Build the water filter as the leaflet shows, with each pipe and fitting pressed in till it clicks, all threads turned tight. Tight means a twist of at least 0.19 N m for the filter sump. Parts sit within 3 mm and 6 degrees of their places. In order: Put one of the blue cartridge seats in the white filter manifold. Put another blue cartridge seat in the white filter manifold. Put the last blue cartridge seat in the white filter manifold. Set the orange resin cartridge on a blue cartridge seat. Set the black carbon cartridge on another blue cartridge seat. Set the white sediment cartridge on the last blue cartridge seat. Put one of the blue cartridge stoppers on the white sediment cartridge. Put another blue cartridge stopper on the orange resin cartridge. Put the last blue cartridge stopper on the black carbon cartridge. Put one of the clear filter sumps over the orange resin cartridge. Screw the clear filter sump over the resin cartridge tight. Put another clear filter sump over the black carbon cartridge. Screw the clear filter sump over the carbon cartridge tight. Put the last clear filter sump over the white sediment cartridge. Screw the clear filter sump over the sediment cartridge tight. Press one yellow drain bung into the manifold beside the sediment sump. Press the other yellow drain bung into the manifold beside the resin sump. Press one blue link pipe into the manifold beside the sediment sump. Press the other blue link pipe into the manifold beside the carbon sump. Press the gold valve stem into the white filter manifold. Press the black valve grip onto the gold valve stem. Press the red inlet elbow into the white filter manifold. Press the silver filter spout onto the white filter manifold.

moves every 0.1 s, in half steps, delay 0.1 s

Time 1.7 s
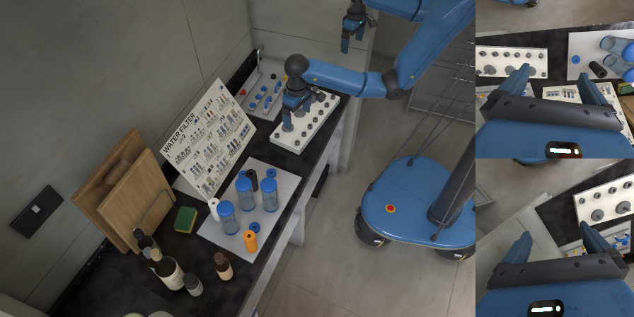C551 R589741575500600500430500429094e665699556 L523738475500600500430500429094e599704470

hold
R512500494500498500500
R528502486502496501500
R546504480505490506500
R561506474508484509500
R572508475509478512500
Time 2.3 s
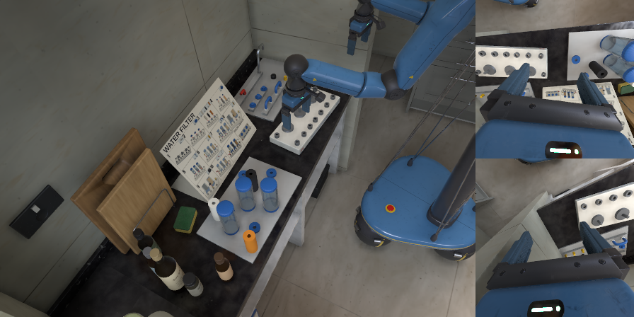C551 R596742571497600503434500425094e672702553 L523738475500600500430500429094e599704471

R580508481510474513500
R582510493511472516500
R582512503511470516500
R578512507509472515500
R574510509506476515500
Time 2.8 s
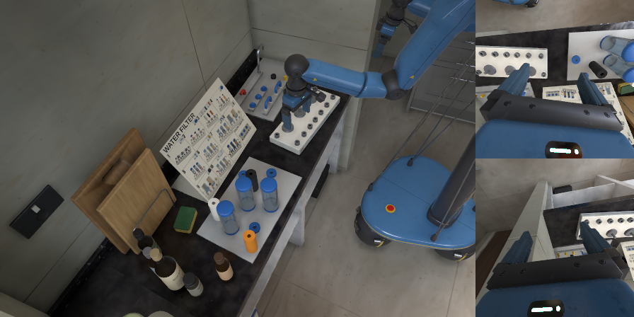C551 R618744569481598509456500410094e701709547 L523738475500600500430500429094e599704470

R565508510506480512500
R552506508504488508500
R532506505502494504500
R512504501
R500500500
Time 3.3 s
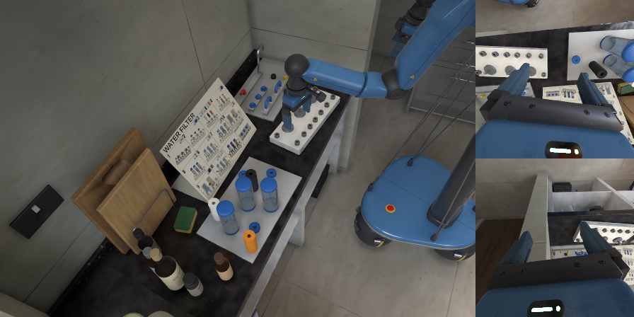C551 R632746570472595510468500405094e722707540 L523738475500600500430500429094e599704471

hold
hold
B500503498
B500509492
B500519483
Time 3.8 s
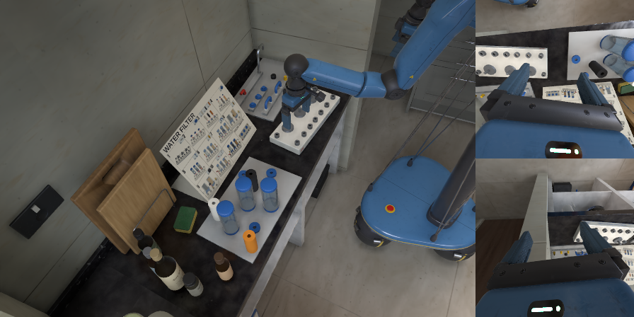C551 R632746570472595510467500405094e722707539 L522738475500600500430500429094e599704470

B500528476
B500536470
B500541464
B501546460
B501548458
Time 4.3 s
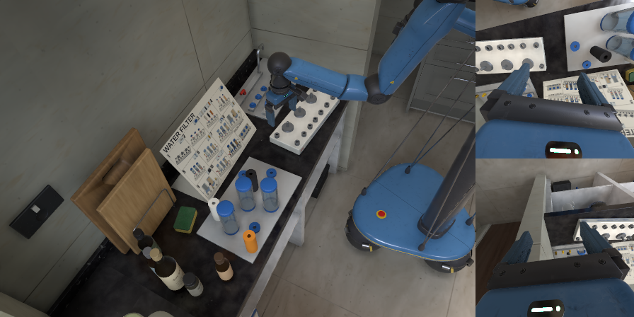C551 R627746562473595513457500410094e715707524 L508738480500600500422500437094e585704467

B501549457
B501547458
B501545460
B500540465
B500533471
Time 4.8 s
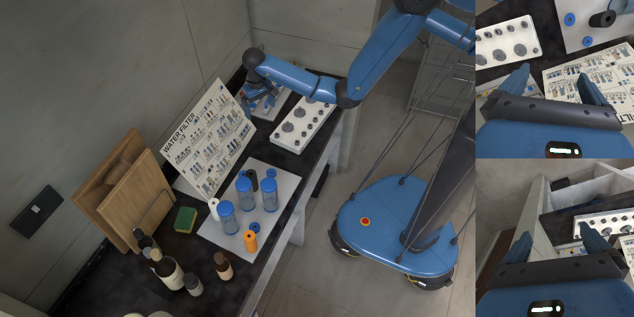C551 R619746553476595517443500418094e700707501 L489738490500600500413500450094e563704466

B500525478
B500516486
B500507494
hold
hold
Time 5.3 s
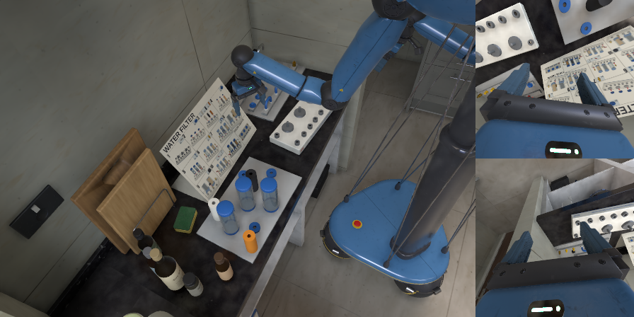C551 R616746549477595519439500421094e692707491 L482739495500600500410500456094e552704466

hold
hold
hold
hold
hold
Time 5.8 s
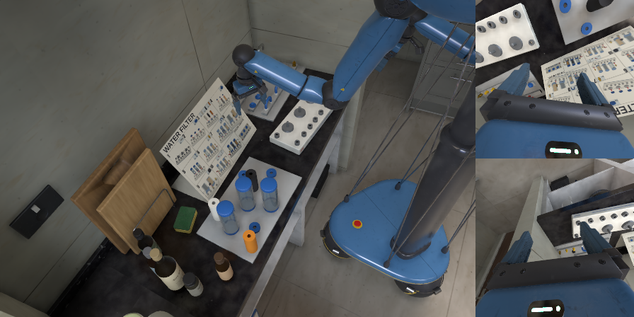C551 R616746549477595518439500421094e692707491 L482738495500600500410500455094e553704466

hold
hold
R500502500 L500502500
R500514500e500514500 L500514500e500514500
R498528499e500532500 L498530499e500532500
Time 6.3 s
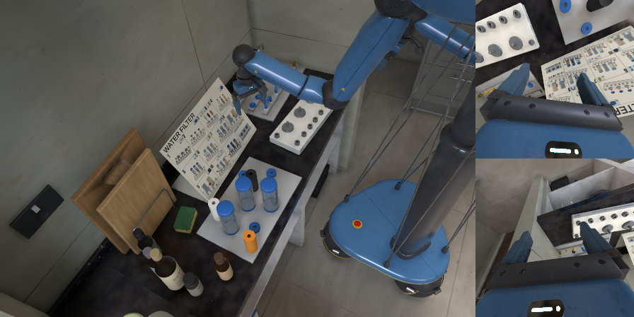C551 R616747550476595518439500421094e692707491 L482739495500600500410500455094e553704466

R500542500e500542500 L500542500e500542500
R500552500e501542498 L500550500e503544500
R500550500e501542498 L502550501e503542500
R500544500e500540500 L500544500e501542498
R500540500e500540500 L500540500e500540500
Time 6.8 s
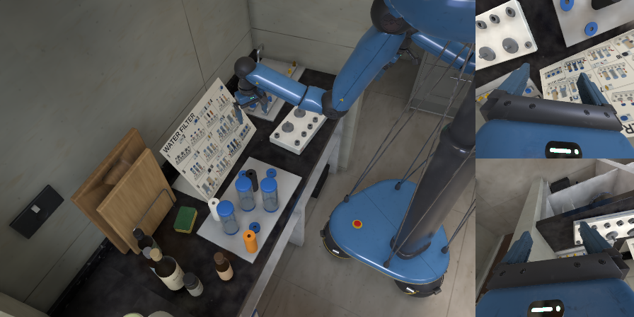C551 R616759550476595518439500421094e692718491 L482751495500600500410500455094e553714466

R501538498e500540500 L500536500e500540500
R501538498e500540500 L500538500e500540500
R500534500e500540500 L500534500e500540500
R500522500e496536502 L500522500e497534500
hold
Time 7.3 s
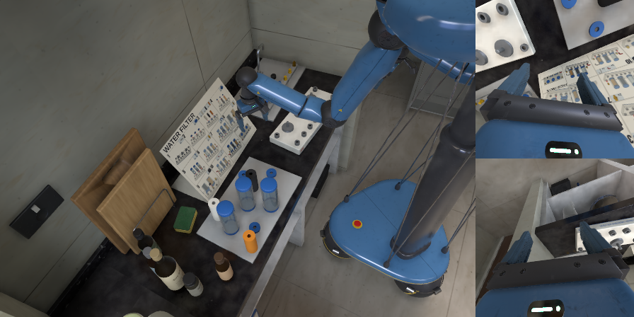C551 R616770549476595518439500421094e692729491 L482762495500600500410500455094e553725466

hold
L501500498
hold
hold
L505512486500500500463
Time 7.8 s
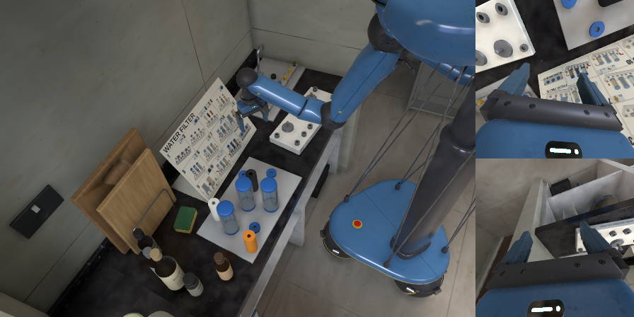C551 R616770549476595518439500421094e692731491 L482762495500600500410500455094e553728466

L512526471
L519538459500498500500
L522546452500496500500
L528556441500494500500
L530562435500492500500
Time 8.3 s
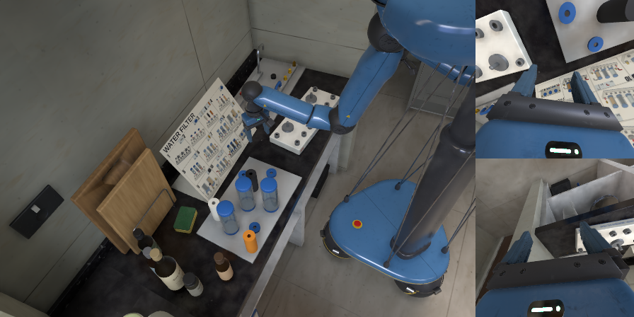C551 R616770549476595518439500421094e692731491 L487771485500600500411500454060e559730462

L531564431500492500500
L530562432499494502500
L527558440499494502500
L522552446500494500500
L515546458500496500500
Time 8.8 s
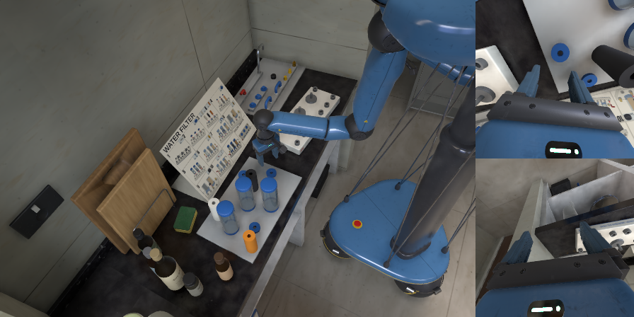C551 R616770549476595518439500421094e692731491 L494788467500600500415500448057e573732456

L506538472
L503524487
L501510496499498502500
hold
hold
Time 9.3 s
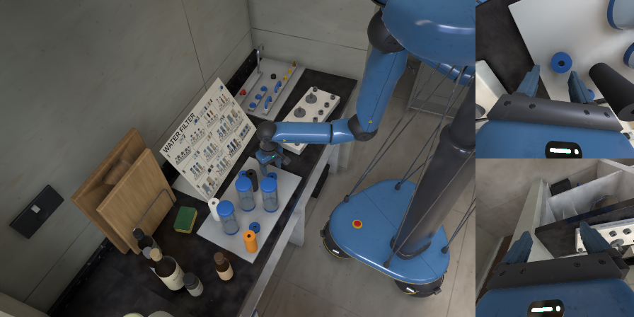C551 R616770549476595518439500421094e692731491 L496796462500600500416500446057e576733455

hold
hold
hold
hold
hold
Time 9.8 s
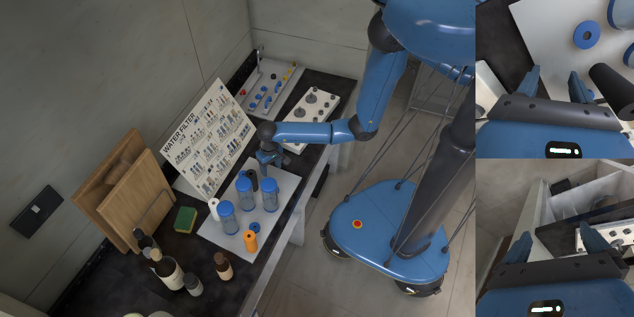C551 R616770549476595518439500421094e692731491 L496795462499600500416500446057e576733455

L505494481500502500500
L508486461501506498500
L510486442501510498500
L510490432498512499500
L504504442498510499500
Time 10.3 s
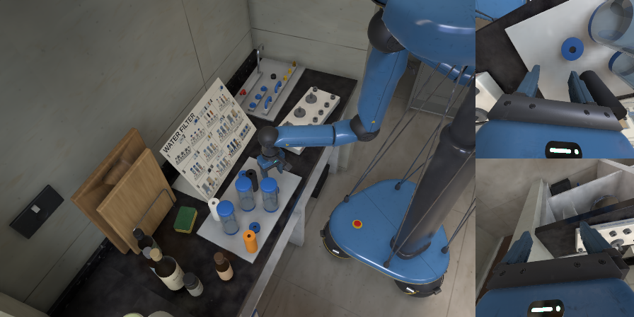C551 R616770549476595518439500421094e692731491 L497793452500600501413500451057e577733454

L495514461500506500500
L493514479499504502500
L498506493
L500502500
L500500500
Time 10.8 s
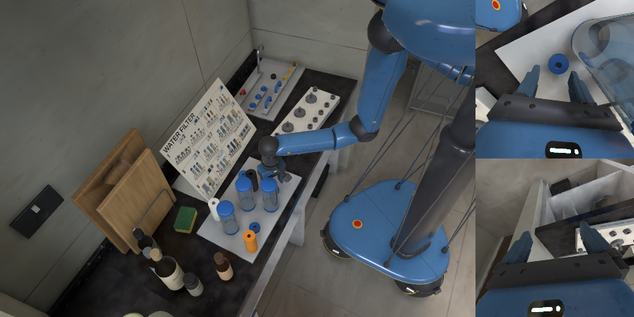C551 R616770549476595518439500421094e692731491 L497795445500600500411500455057e576733454

hold
hold
L501496508503486500500
L504492518503472500500
L503494515503468502500
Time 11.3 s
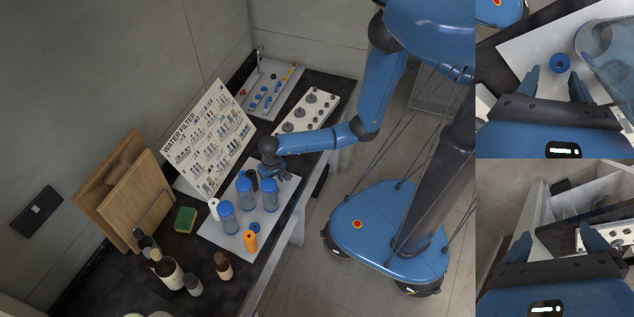C551 R616770549476595518439500421094e692731491 L497795446500600501414500449057e576733454

L501494511503466502500
L501496508503464502500
L499496507503466502500
L499496504504466505500
L498496503504464505500
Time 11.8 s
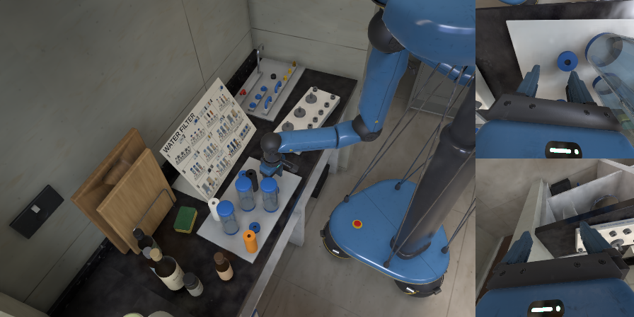C551 R616770549476595518439500421094e692731491 L497793449496600503435500424057e579733454

L499498502502464504500
L499498502502466504500
L497498500504466505500
L496496499504466505500
L497496498502466504500
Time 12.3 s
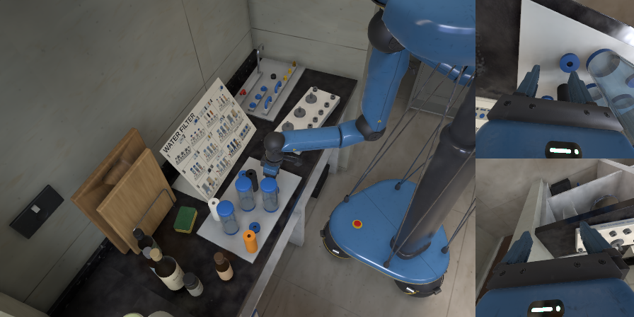C551 R616770549476595518439500421094e692731491 L497793449491600504461500408057e581733454

L497498498501466506500
L497498498501466506500
L498498496501464506500
L496498495499464507500
L496496495499466507500
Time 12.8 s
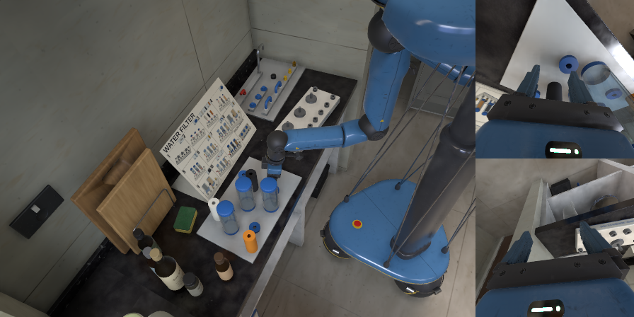C551 R616770549476595518439500421094e692731491 L496792448485599500498500400057e584733454

L496496495499466507500
L499498494499466507500
L499498494498466506500
L498498493498466506500
L499498492497466508500
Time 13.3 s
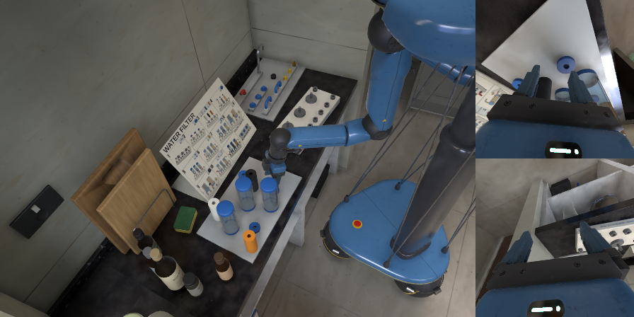C551 R616770549476595518439500421094e692731491 L495792447479598493530500405057e587733455

L499498492497466508500
L499496492497466508500
L502498491495466506500
L502498491494466508500
L502498491494466508500
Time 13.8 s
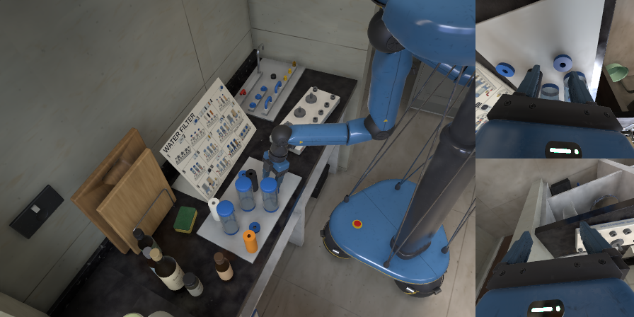C551 R616770549476595518439500421094e692731491 L495791444477596482560500420057e588732454

L502498491494466508500
L502498491492466507500
L503498490492466507500
L503500490491468505500
L503502490491468505500
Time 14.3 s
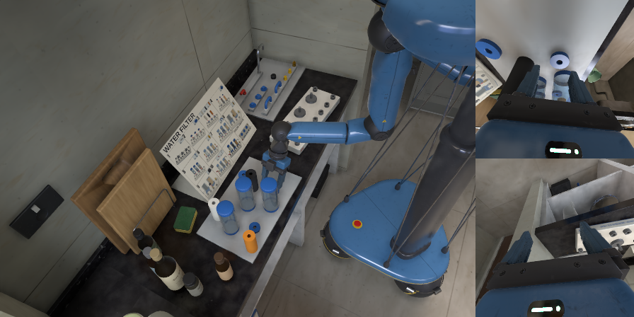C551 R616770549476595518439500421094e692731491 L496791442478592468582500443057e588733454

L505502491491466505500
L505508491489468504500
L503514492490474503500
L502512494494484501500
L501508498
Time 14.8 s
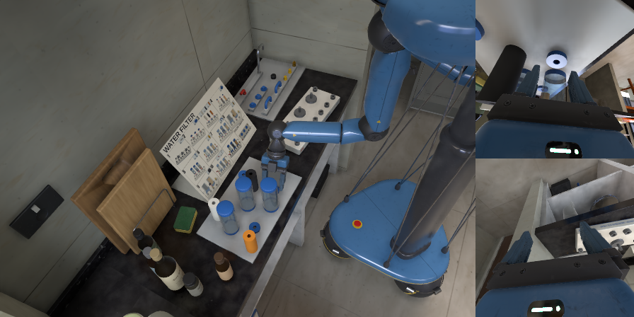C551 R616770549476595518439500421094e692731491 L496793439485588455595500468057e584733454

hold
hold
hold
L500510500
L498518499
L498520499
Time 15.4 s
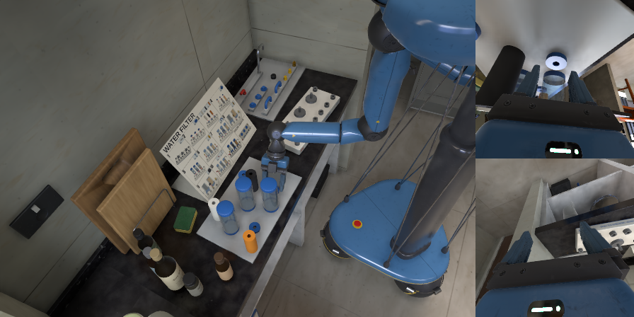C551 R616770549476595518439500421094e692731491 L497794439486588454595499469057e583733454

L500518500
L502514501
L500510500
hold
hold
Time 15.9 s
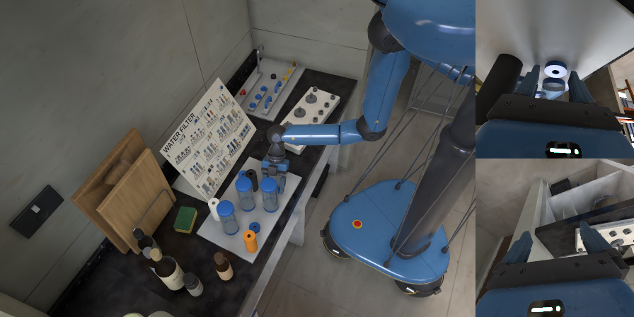C551 R616770549476595518439500421094e692731491 L496799439486588454595499469057e582733454

L500500500502500501460
L500500500500500500460
L500498500500500500460
hold
L500500500500500500460
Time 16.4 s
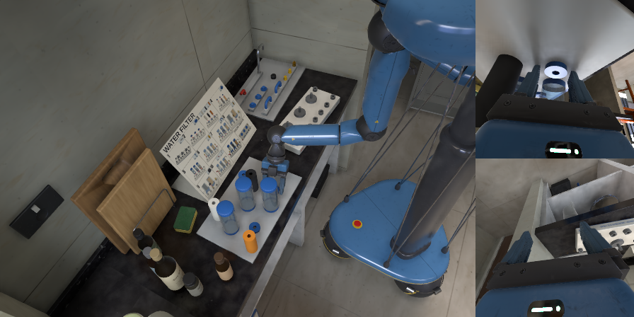C551 R616770549476595518439500421094e692731491 L496799439486588455595500469049e582733454

L500500500500500500490
L500500500500500500490
L500500500500500500490
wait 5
L500488500
L502474501500502500500
L507470513500504500500
